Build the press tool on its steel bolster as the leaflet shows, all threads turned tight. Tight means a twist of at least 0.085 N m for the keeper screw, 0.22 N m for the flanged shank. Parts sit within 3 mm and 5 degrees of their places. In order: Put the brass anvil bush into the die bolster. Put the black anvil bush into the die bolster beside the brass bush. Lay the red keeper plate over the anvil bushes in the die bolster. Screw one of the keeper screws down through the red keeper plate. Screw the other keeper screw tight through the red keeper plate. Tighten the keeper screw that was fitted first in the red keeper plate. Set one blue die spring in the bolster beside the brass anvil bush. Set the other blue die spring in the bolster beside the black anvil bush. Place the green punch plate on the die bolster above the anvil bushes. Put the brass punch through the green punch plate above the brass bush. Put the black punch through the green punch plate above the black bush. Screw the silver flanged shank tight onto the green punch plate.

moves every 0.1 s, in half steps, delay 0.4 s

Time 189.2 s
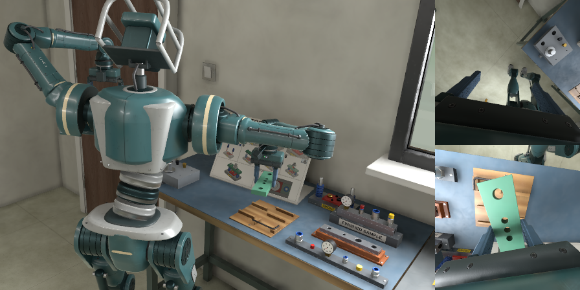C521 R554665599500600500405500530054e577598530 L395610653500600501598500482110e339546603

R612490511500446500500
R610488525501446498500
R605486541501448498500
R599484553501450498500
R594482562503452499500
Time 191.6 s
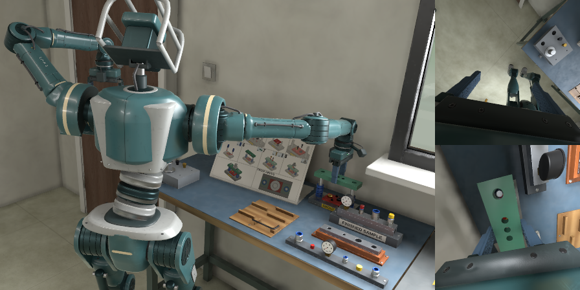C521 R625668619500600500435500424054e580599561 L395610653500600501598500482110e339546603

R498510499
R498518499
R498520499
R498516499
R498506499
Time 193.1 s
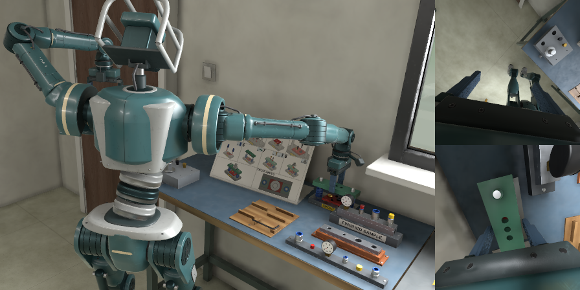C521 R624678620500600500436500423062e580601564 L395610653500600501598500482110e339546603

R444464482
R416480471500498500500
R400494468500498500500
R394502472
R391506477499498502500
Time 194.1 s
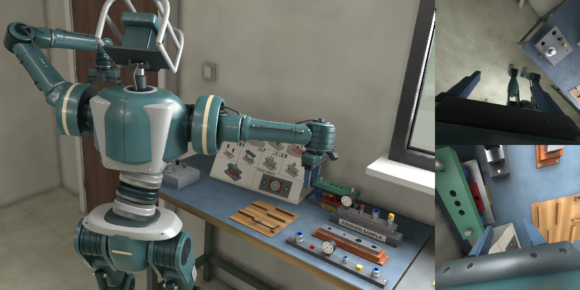C521 R595670612501600500438501422062e580598542 L395610653500600501598500482110e339546603

R403500551500496500500e504500566 Le500500500
R403500551e502496576
R404498554500496500500
R403500551
R404500552501496503500
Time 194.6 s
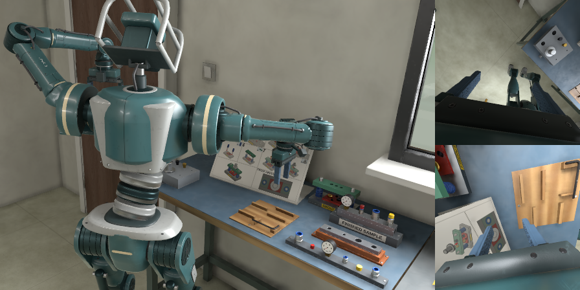C521 R568671621500600500440500420062e580598547 L395610653500600501598500482110e339546603

R404500552
R404498554500496500500e472500597
R404498554e465496598
R404498552500496500500e457496595
R404500552
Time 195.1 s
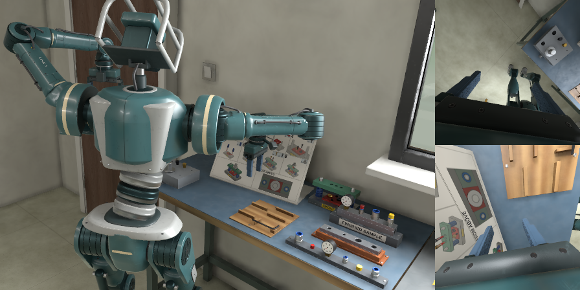C521 R542671635500600500443500418062e579598569 L395610653500600501598500482110e339545603

R404500552502496501500
R404500552
R404498552
R404500552500496500500
R404500554
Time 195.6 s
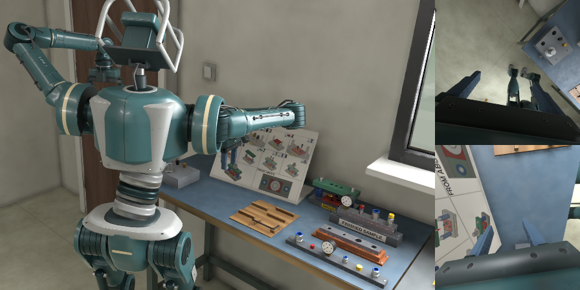C521 R517671649500600500445500416062e569598594 L395610653500600501598500482110e339545603

R404500554
R406500553502498501500
R413506547502496501500
R426514540
R446522530
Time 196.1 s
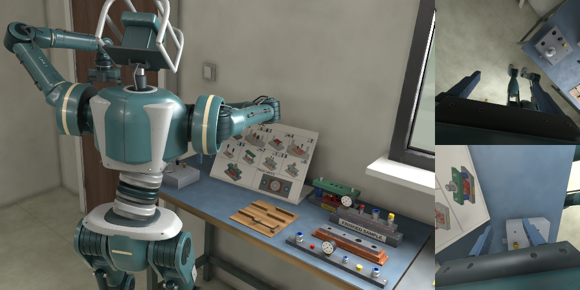C521 R491671663500600499447500415062e550601615 L395610653500600501598500482110e339545603

R472530518
R490528506
hold
R500502500
hold
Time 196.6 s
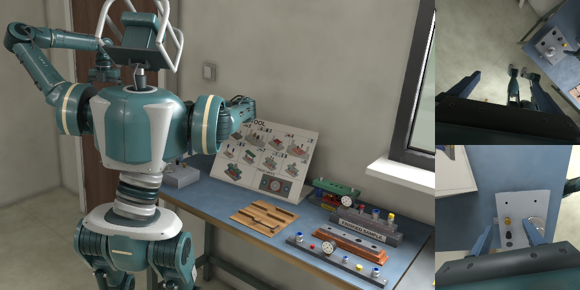C521 R472674673500600500449500414062e530604626 L395610653500600501598500482110e339545603

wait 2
R501510498500500500469
R503518499
R503524499
R500522500
R500516500
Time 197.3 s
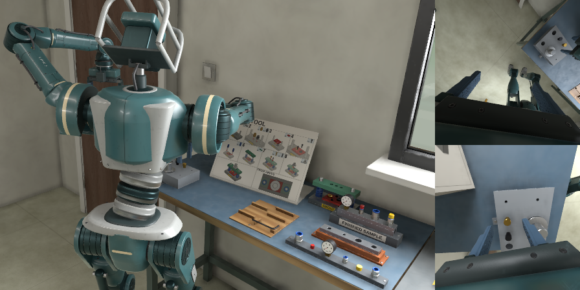C521 R472677674500600500449500414062e528606626 L395610653500600501598500482110e339545603

R500510500
hold
hold
hold
R500500500500500500469
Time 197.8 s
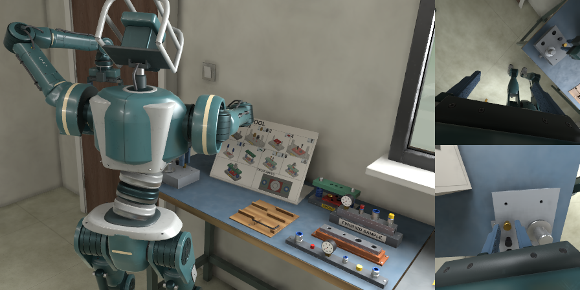C521 R472682673500600500449500414031e527609626 L395610653500600501598500482110e339545603

hold
hold
hold
hold
hold
R500486500
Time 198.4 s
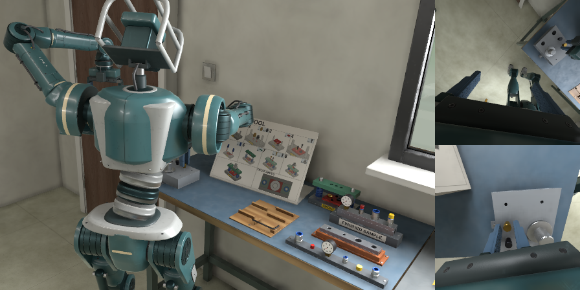C521 R472682673500600500449500414021e527609626 L395610653500600501598500482110e339545603

R500464500e505474503
R505438498500498500500
R517416492
R539420479500496500500
R569444462500496500500
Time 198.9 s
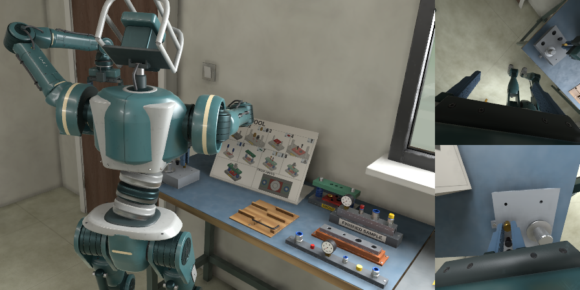C521 R472681673500600500449500414016e527609626 L395610653500600501598500482110e339545603

R590474450498496499500
R598490447498494499500
R599498445498494499500
R599500445497494501500
R601500446499494502500
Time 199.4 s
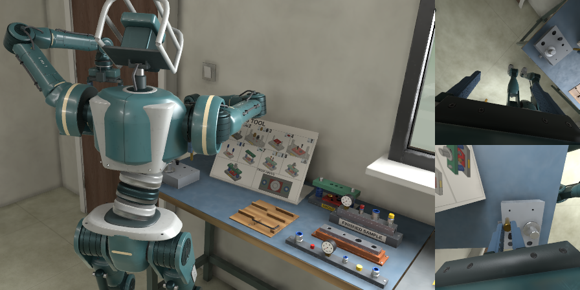C521 R483664668500600501451501413016e538598623 L395610653500600501598500482110e339546603

R601502446500494500500
R599500445498494499500e560492416
R599500445498494499500e555492411
R598500447500494500500e549496406
R599502445500494500500
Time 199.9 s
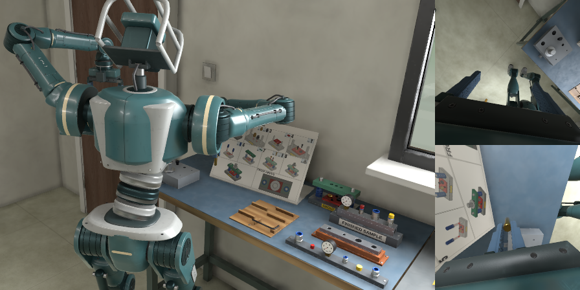C521 R509663653499600501456500410016e561597605 L395610653500600501598500482110e339546603

R599498445500492500500
R599498445498492499500
R598500447498494499500
R598500447500494500500
R600500448500494500500
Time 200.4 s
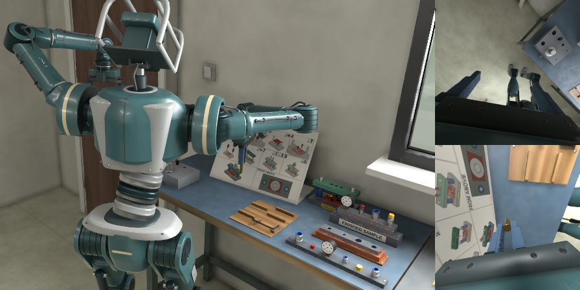C521 R535663639499600500461500408016e576596580 L395610653500600501598500482110e339546603

R599500445501492498500
R598500447501492498500
R600500448500494500500
R601498455498494499500
R605494466498494499500
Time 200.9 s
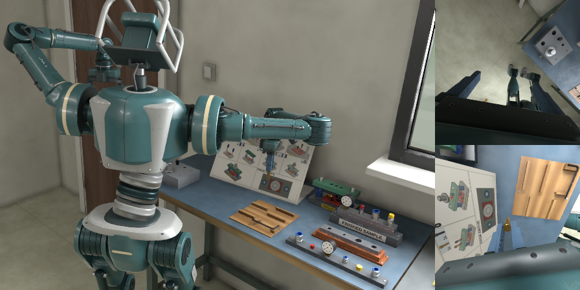C521 R561663624499600500467500406016e580597555 L395610653500600501598500482110e339546603

R607488484500494500500
R608482505500494500500
R606480524501494498500
R604478538501494498500
R595482543499494497500
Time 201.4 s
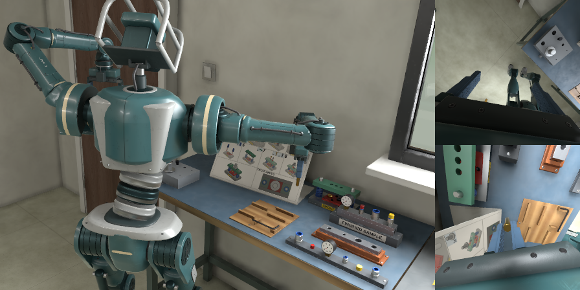C521 R588662613500600500473500404016e579597539 L395610653500600501598500482110e339546603

R582492541e501492578 Le498500499
R559510530501498498500
R532522517501498498500
R511528505
hold
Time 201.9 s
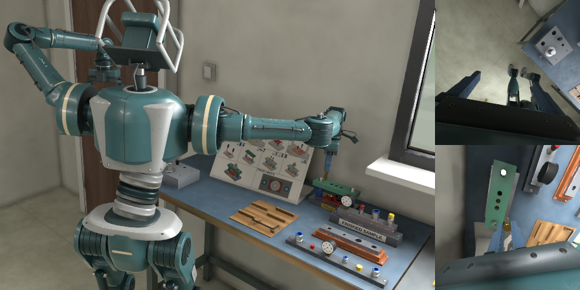C521 R615658620499600500478500403016e580597551 L395610653500600501598500482110e339546603

hold
hold
hold
hold
hold
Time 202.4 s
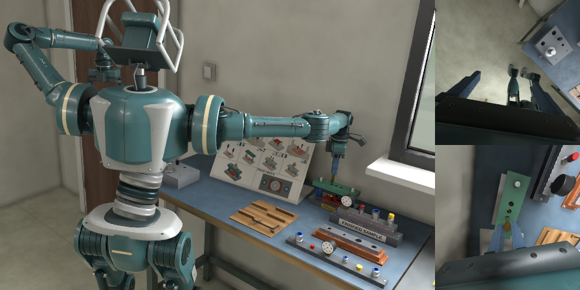C521 R621662622500600500479500402016e580597561 L395610653500600501598500482110e339546603

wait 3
R500506500
R500510500
R499512502
R499508502
R500510500
R500512500
R500508500
R500502500
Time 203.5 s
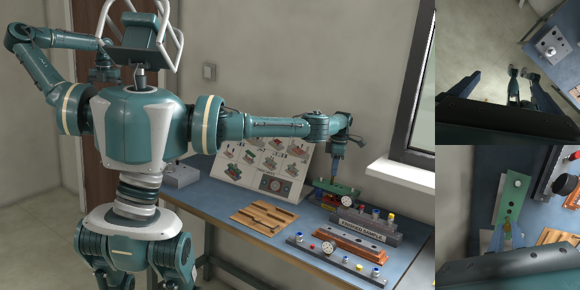C521 R621664623500600500479500402016e580597561 L395610653500600501598500482110e339546603

hold
hold
R500514500
R500528500
R500536500
R500532500
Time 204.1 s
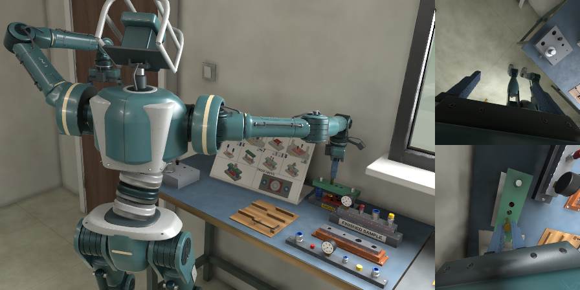C521 R621666623500600500479500402016e580598561 L395610653500600501598500482110e339546603

R500524500
R500516500
hold
hold
hold
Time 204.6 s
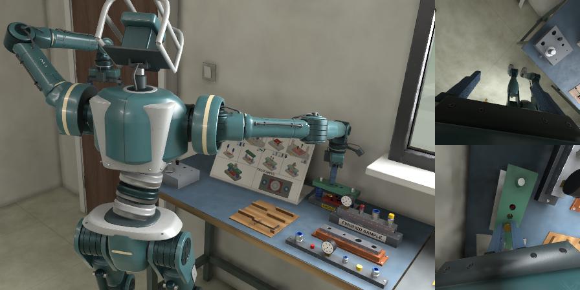C521 R621673623500600500479500402016e580599563 L395610653500600501598500482110e339546603

R500504500500500500516
hold
hold
R500500500
R498490499
R493470497
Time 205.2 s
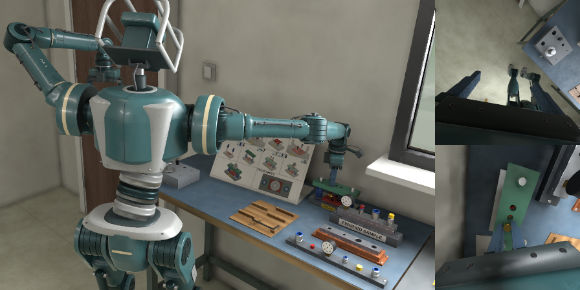C521 R621674623500600500479500402021e580600563 L395610653500600501598500482110e339546603

R473462487
R441470474
R416484462
R404496459
R398502463
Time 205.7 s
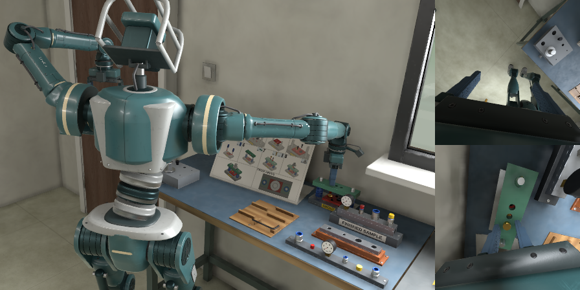C521 R620671622500600500479500402032e580599561 L395610653500600501598500482110e339546603

R395504474
R394504494
R394504514
R397502531
R402500544
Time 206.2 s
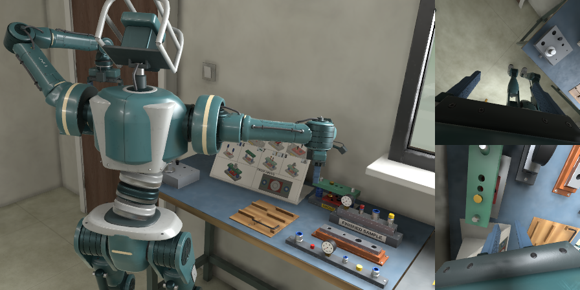C521 R600667614501600500479500402032e580598543 L395610653500600501598500482110e339546603

R405500550
R406502553e503498572 Le502500501
R406500553
R408498554
R406500553
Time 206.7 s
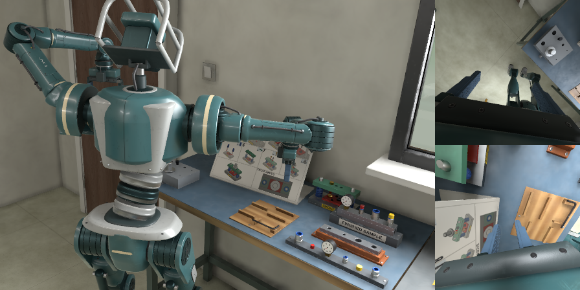C521 R573668618501600500479500402032e580598545 L395610653500600501598500482110e339546603

R406500553
R406500553
R406500553
R406500553e462500595
R406500553e457498590
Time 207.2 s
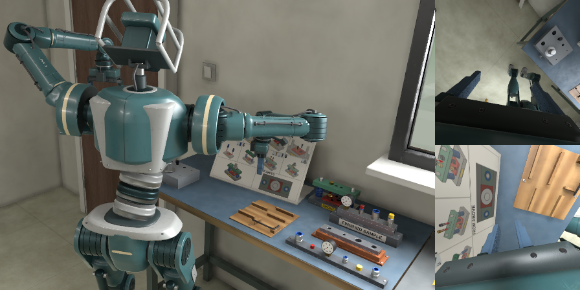C521 R548668633501600500479500402032e579598566 L395610653500600501598500482110e339546603

R408500554e448496591
R406500553e445504583
R406500553e437504581
R407500551
R408500554
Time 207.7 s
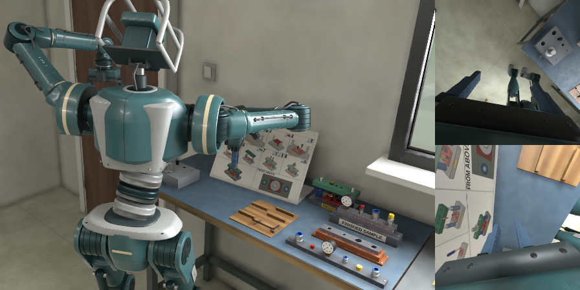C521 R523668647500600500479500402032e571598591 L395610653500600501598500482110e339545603

R406500553
R406500553
R406500553
R408502554
R409504552
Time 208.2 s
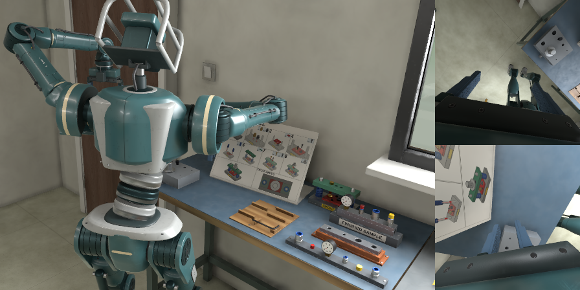C521 R499668661500600500479500402032e554599612 L395610653500600501598500482110e339546603

R418512547
R434526537
R457536526
R481538513
R496530505
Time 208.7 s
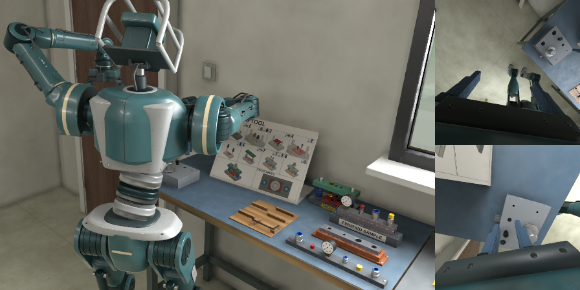C521 R474668675500600499478499402032e530602626 L395610653500600501598500482110e339546603

hold
R500504500
hold
hold
hold
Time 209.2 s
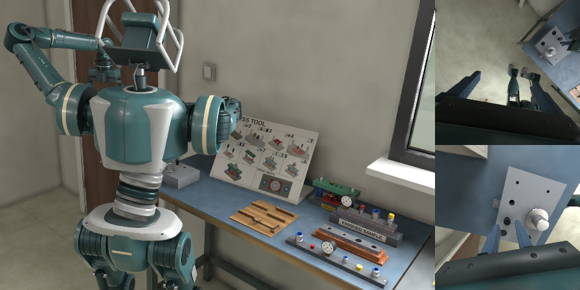C521 R464676680500600500479500402032e516607629 L395610653500600501598500482110e339546603

R500510500
R500520500
R500524500
R500520500
R500516500
R500510500
hold
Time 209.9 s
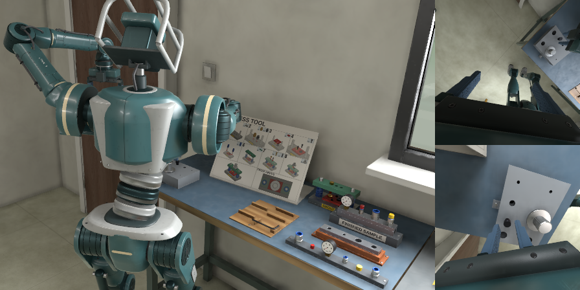C521 R464679680500600500479500402032e516608629 L395610653500600501598500482110e339546603

hold
R500500500
hold
R500500500500500500469
hold
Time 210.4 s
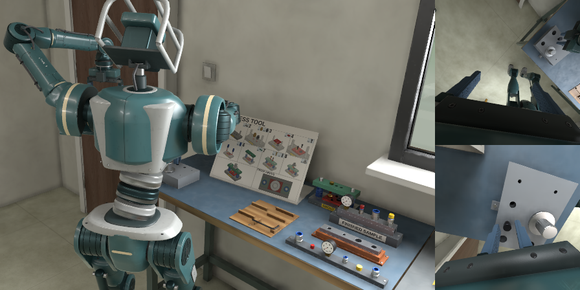C521 R464682680500600500479500402032e515610629 L395610653500600501598500482110e339546603

hold
hold
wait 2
R500496500
R500476500
R500452500
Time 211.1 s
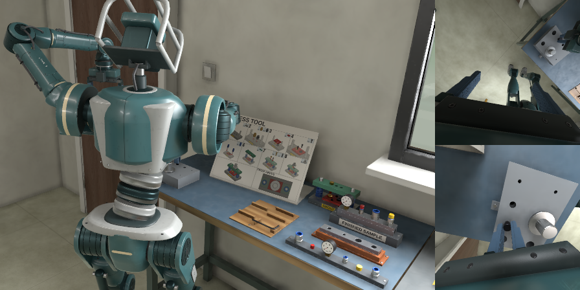C521 R464682680500600500479500402015e515610629 L395610653500600501598500482110e339546603

R502424501
R505408498
R524402491
R546412482
R573438473
R592468464
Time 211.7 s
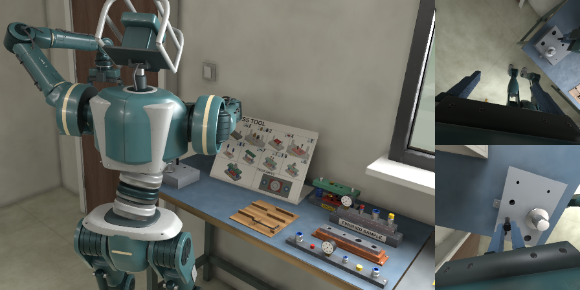C521 R464673680500600500479500402015e517605629 L395610653500600501598500482110e339546603

R600490461
R603498460e589488452
R603500460
R603500460
R603500460
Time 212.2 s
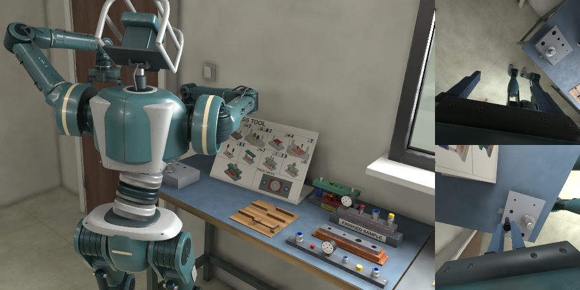C521 R478654675500600501479500402015e534595625 L395610653500600501598500482110e339546603

R603500460
R603500460
R603500460
R603500460
R603500460
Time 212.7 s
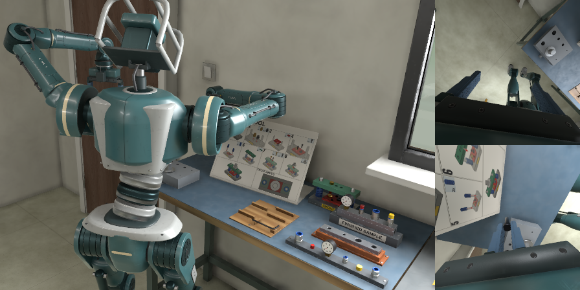C521 R505654664500600500479500402015e556594610 L395610653500600501598500482110e339546603

R603500460e541500422
R603500460e533498425
R603500460e528500427
R603500460e523502429
R603498460
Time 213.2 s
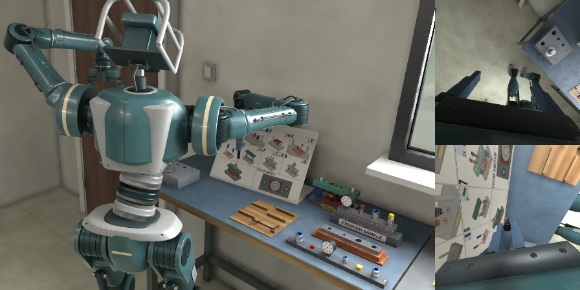C521 R532654654500600500479500402015e571595590 L395610653500600501598500482110e339546603

R603500460
R603500460
R603500460
R603500460
R603500460
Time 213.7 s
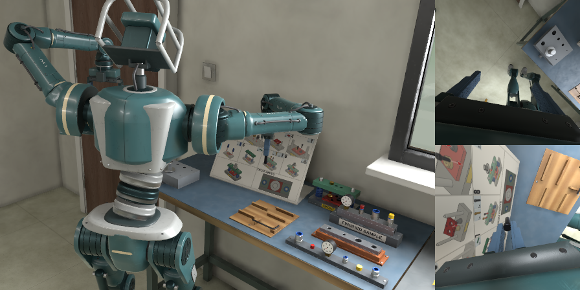C521 R559654643500600500479500402015e578595571 L395610653500600501598500482110e339546603

R603500460
R603500460
R603498460
R603500460
R602502462
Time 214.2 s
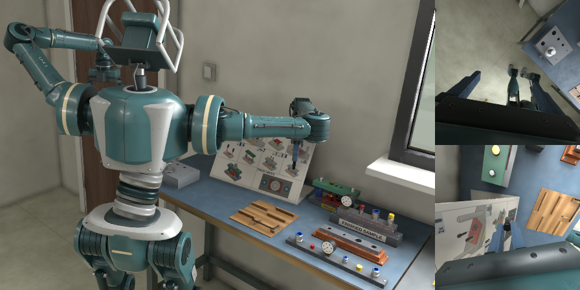C521 R587654632500600500479500402015e580596558 L395610653500600501598500482110e339546603

R599506465
R585514470
R567526474
R537534487
R515534496
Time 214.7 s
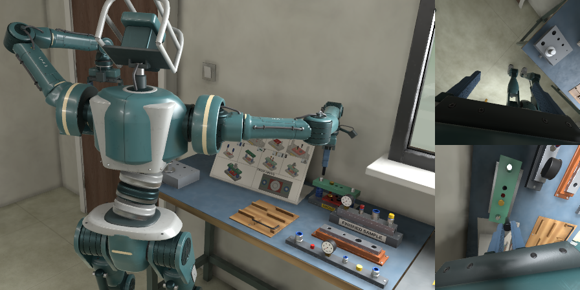C521 R614654622500600500479500402015e580597555 L395610653500600501598500482110e339546603

R502520501e500496504 Le500500500
R500508500
hold
hold
hold
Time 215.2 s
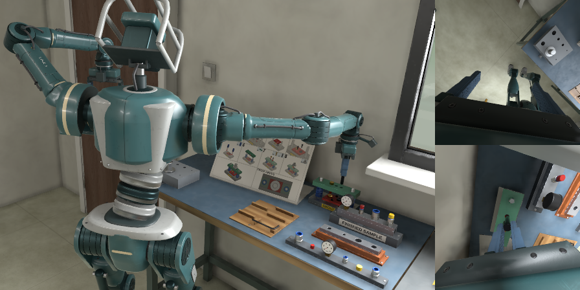C521 R628661616500600500479500402015e580598559 L395610653500600501598500482110e339546603

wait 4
R498504499
R497508501
R500510500
R499508502
R500510500
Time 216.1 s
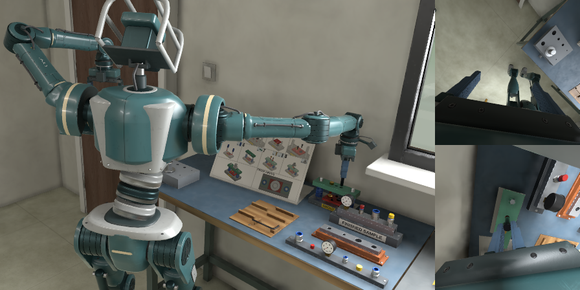C521 R628662616500600500479500402015e580598560 L395610653500600501598500482110e339546603

R500512500
hold
hold
R500500500
hold
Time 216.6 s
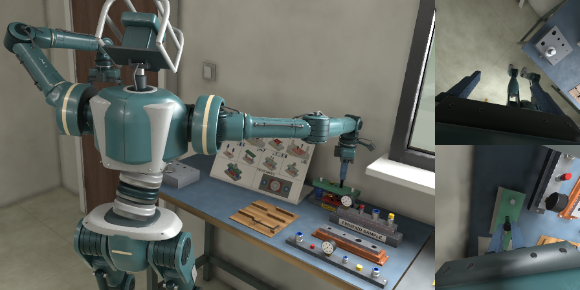C521 R628664616500600500479500402015e580598560 L395610653500600501598500482110e339546603

R500502500
R500514500
R500528500
R500534500
R500532500
R500524500
R500516500
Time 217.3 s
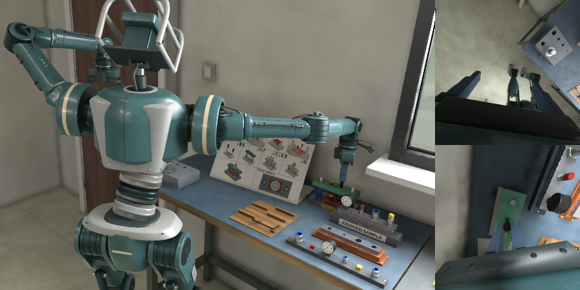C521 R628667616500600500479500402015e580599560 L395610653500600501598500482110e339546603

hold
hold
hold
R500504500499500502527
hold
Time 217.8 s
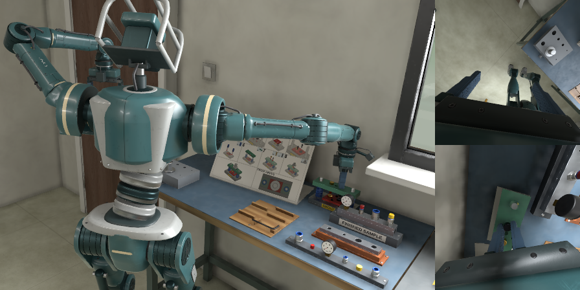C521 R628674616500600500479500402015e580600562 L395610653500600501598500482110e339546603

hold
hold
hold
R499500502
hold
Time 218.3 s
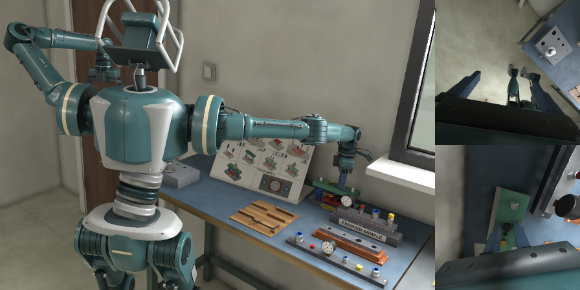C521 R628674616500600500479500402031e580601562 L395610653500600501598500482110e339546603

hold
R498488499
R495466497500498500500
R474452494
R442456488500496500500
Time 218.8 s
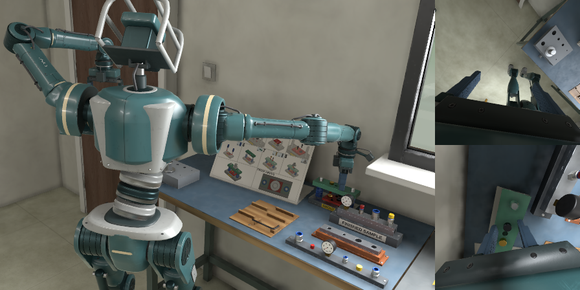C521 R628674616500600500479500402042e580601562 L395610653500600501598500482110e339546603

R413470483500494500500
R397486480500494500500
R390496479500492500500
R387500482499492502500
R387502491499492502500
